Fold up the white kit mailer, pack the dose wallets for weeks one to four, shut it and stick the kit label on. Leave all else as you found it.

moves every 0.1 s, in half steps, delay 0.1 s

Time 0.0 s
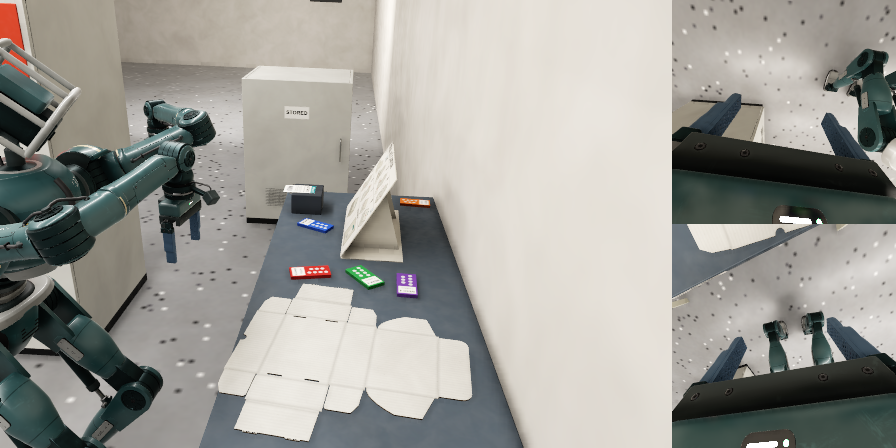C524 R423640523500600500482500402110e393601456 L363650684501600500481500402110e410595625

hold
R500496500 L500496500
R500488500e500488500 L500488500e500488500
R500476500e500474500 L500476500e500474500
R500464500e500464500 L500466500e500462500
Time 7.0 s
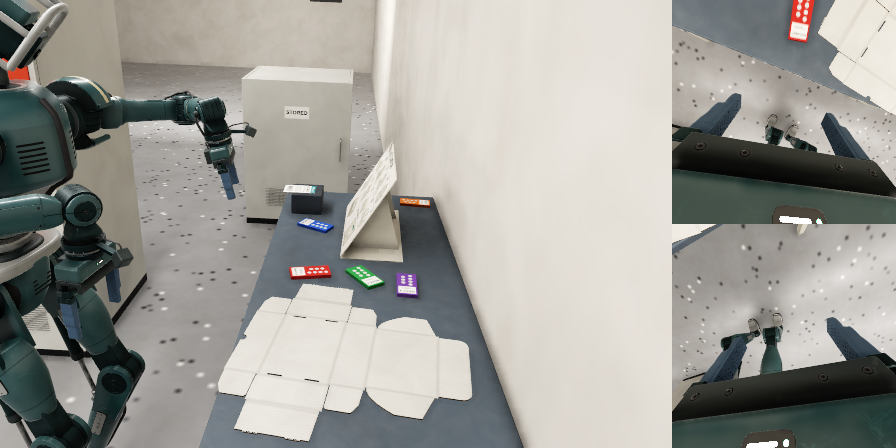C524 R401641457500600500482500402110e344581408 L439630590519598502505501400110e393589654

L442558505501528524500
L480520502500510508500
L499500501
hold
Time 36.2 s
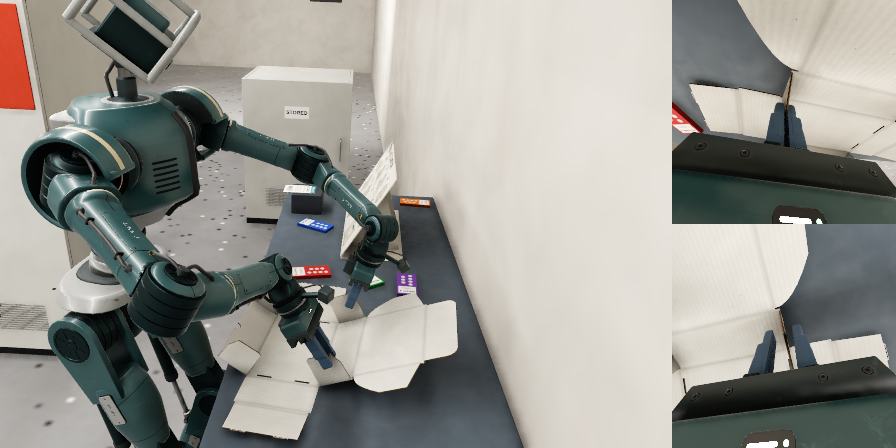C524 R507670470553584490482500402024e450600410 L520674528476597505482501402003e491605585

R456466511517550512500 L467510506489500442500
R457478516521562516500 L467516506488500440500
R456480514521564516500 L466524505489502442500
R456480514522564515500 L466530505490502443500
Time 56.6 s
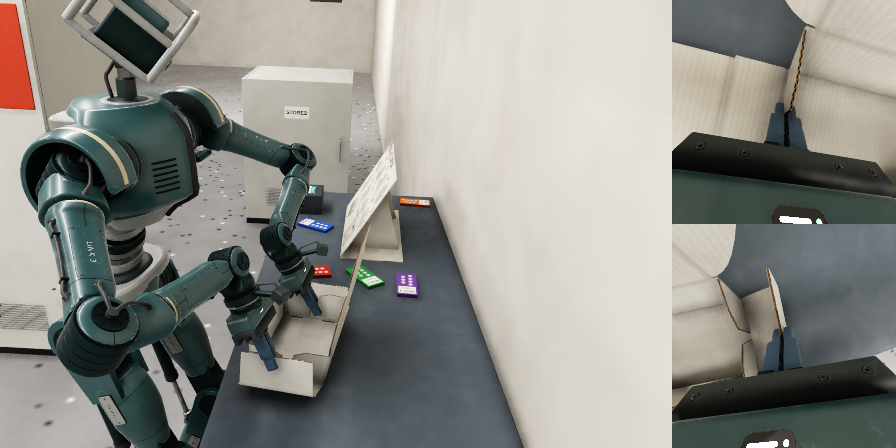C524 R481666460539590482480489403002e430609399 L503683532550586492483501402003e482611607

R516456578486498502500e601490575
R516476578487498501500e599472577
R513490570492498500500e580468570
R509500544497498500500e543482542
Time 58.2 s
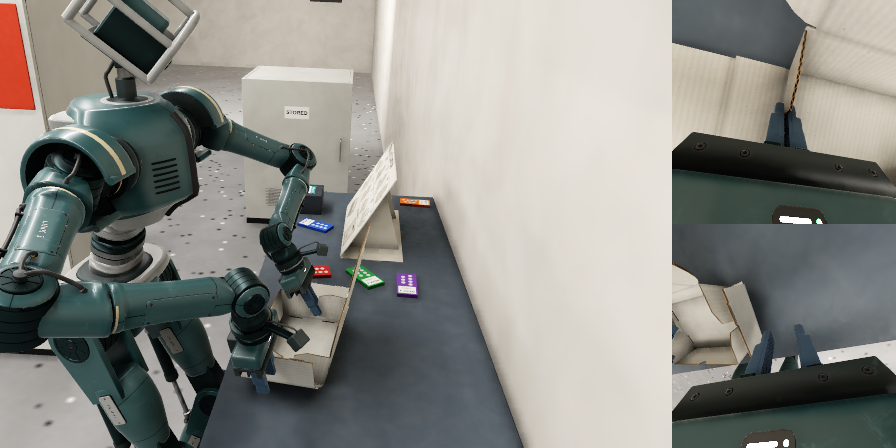C524 R480664441510596527483529406034e413592388 L503683532550586492483500402003e482611607

R511550558554498496512
R515522571553500489500
R513506573544500489500
R513494575530500494500
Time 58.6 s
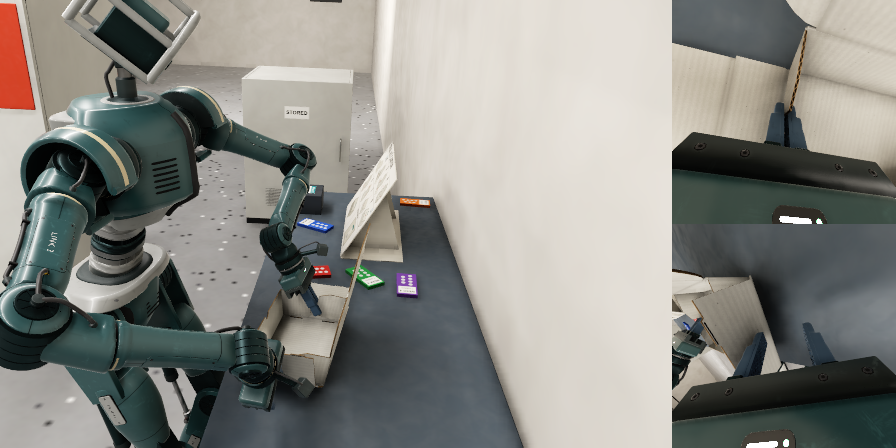C524 R482674453512578561484562423050e414600390 L503683532550586492483500402003e482611607

R513492578516500496500e526518514
R513490575507500499500e535510514
R512490568500500500500
R512490563493506496497
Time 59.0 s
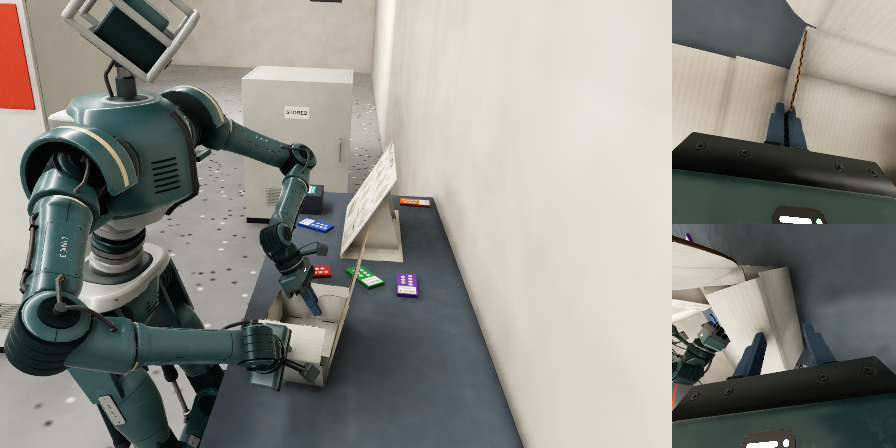C524 R485671468514570570486571431051e418604392 L503683532550586492483500402003e482611607

R514490558485512490506
R510498540474514486500
R505508526462512489500
R505514514455514487500
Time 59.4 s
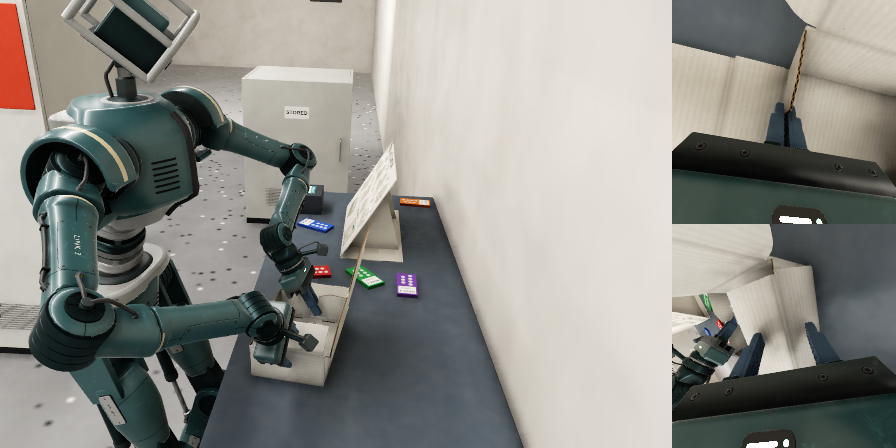C524 R487670479525578558485562423057e425604394 L503683532549587492483500402003e482611607

R505522509447514484500
R507528504444514481493
R507532496446512477500e552536550
R505532490450510479481
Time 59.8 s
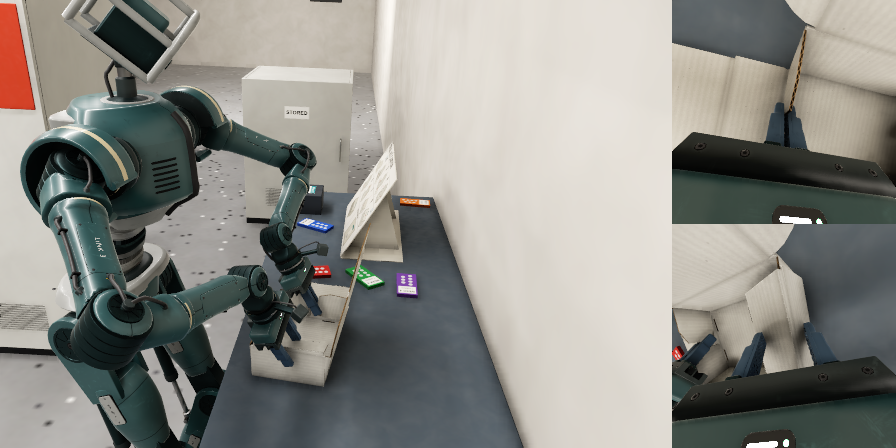C524 R488674481537589527483535408053e435608401 L503683532549587492483501401003e482611607

R503532486457506480500
R501530483467502485490
R499534476472502496490
R497538470477502505490 L500502497500502500517
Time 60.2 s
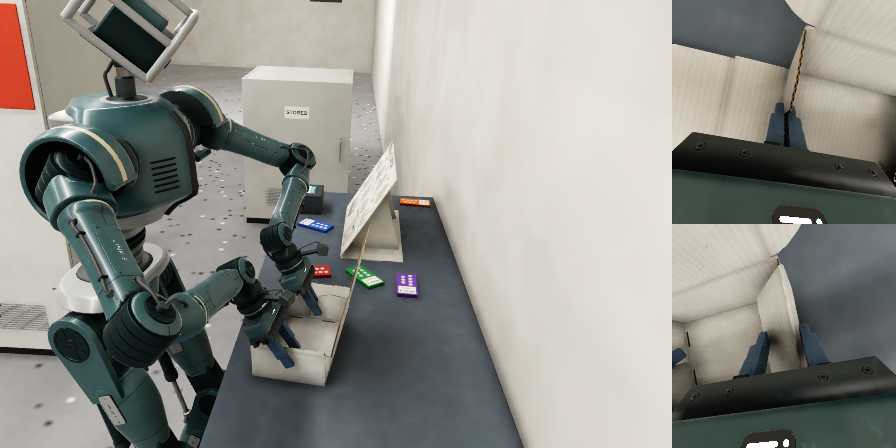C524 R489677480552585499482511402041e442614409 L503683532549587492483501401003e482611607

R497538467483502508490
R497538467488502508490
R495538472490502507490
R495536477491502508500 L501500499500500500480
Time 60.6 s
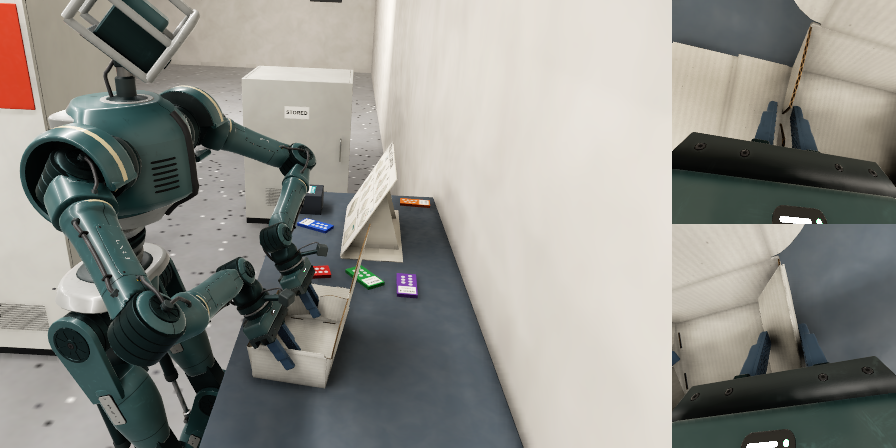C524 R489677478553584494482504402039e443614410 L503684532549587492482501402020e482611607

hold
hold
hold
hold
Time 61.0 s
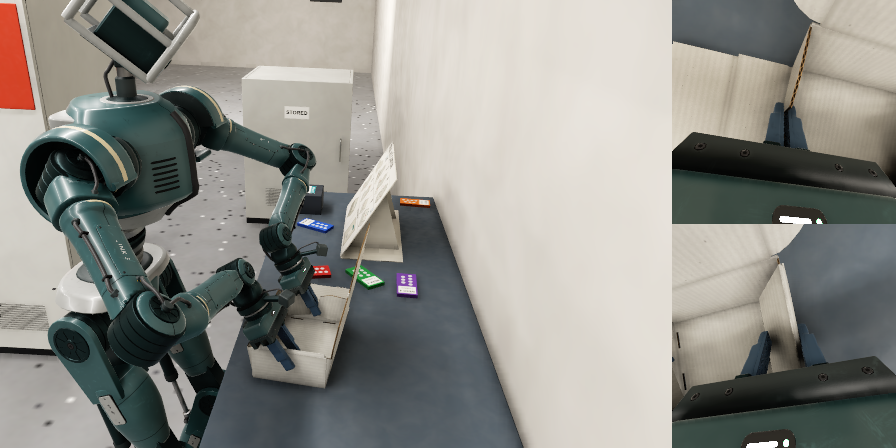C524 R489678478553584494482504402037e443614410 L502684532549587492482501402003e482611607

R494532479491502508490
hold
hold
hold
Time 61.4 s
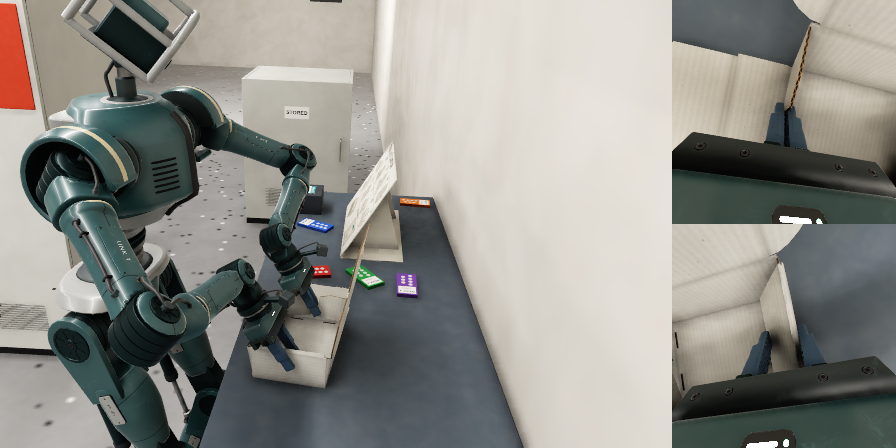C524 R489678477553584493482504402036e443614410 L502684532549587492483501402003e482612606

R495530480
hold
R495528480493504507490
hold
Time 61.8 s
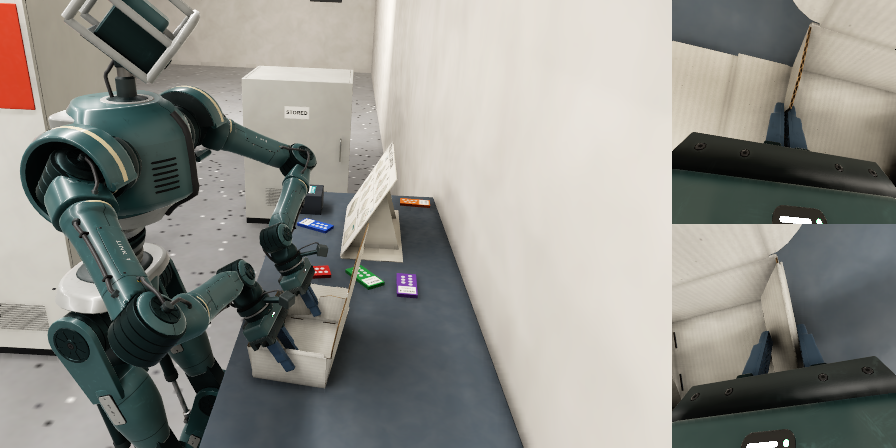C524 R489678477553584493482503402034e443614410 L502684532549587492483501402003e482612606

hold
hold
R495526483
hold
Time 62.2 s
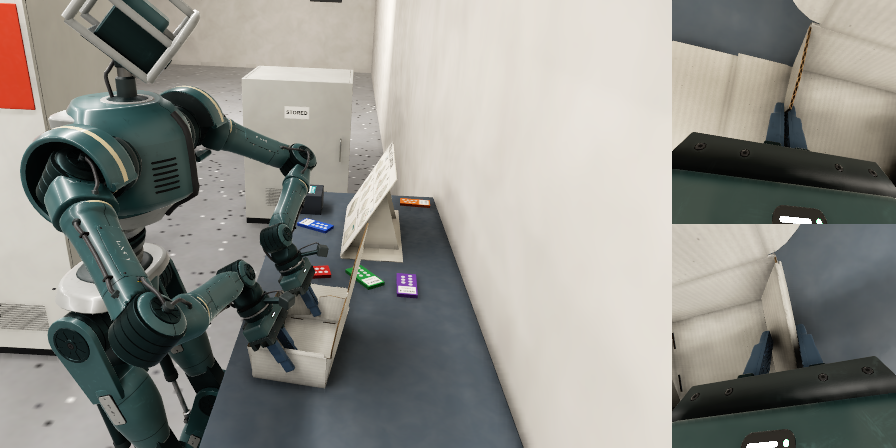C524 R489679477553585493482503402033e443614410 L502684532549587492483501402003e482611606

R495524483493502507490 L503500500497500497517
hold
R496524484494502505500 L503498500499502499500
L501500499
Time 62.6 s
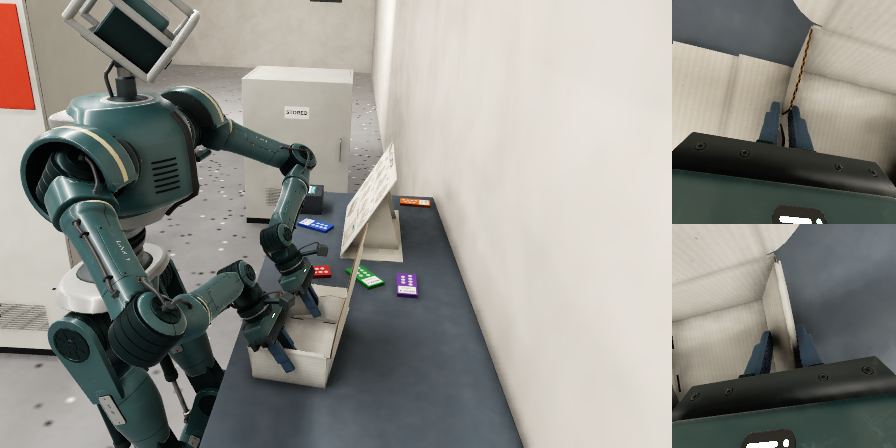C524 R489679477553585493482503402031e443614410 L503684532549587492483500401018e482612607

hold
R495524483494502505490
R494528481
R495526480
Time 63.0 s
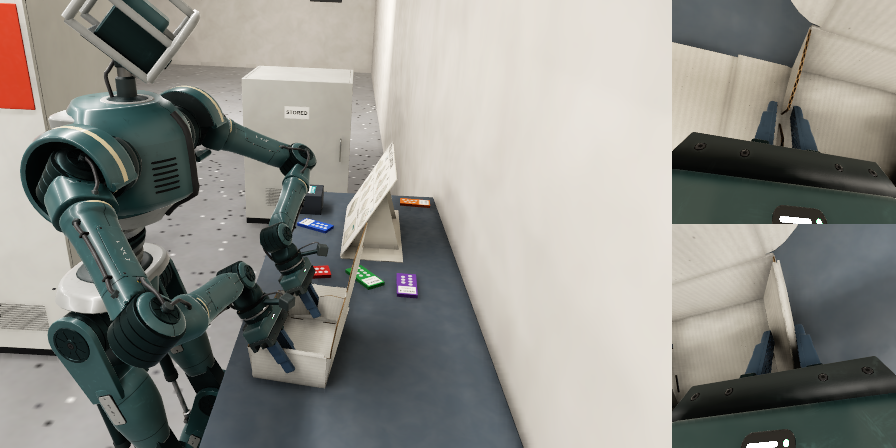C524 R489679477553585493482503402029e442614410 L503684532549587491482500402020e482611607

R494522481
R495520483493502507490
R496518484494502505500
hold
